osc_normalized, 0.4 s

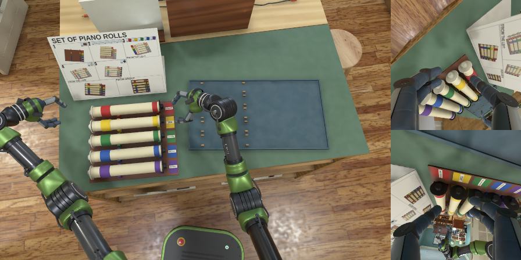R 694 184 122, -13 66 -74, -89 -40 -20, 52, tips 0 -36 146, 12 34 147, -12 34 147. L 621 641 145, 26 -35 -90, 82 -41 40, 52, tips 0 35 146, 12 -34 147, -12 -34 147. Base. Camera 290 58 1194, 29 4 -95, 11 -99 0

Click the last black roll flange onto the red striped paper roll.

[-0.038, -0.106, 0.132, 0.000, 0.000, 0.000, 0.16, 0.000, 0.000, 0.000, 0.000, 0.000, 0.000, 0.000, 0.000, 0.000, -0.012, 0.015, 0.023, 0.000, 0.000, 0.000, 0.17, 0.000, 0.000, 0.000, 0.000, 0.000, 0.000, 0.000, 0.000, 0.000, 0.000, 0.000, 0.000]
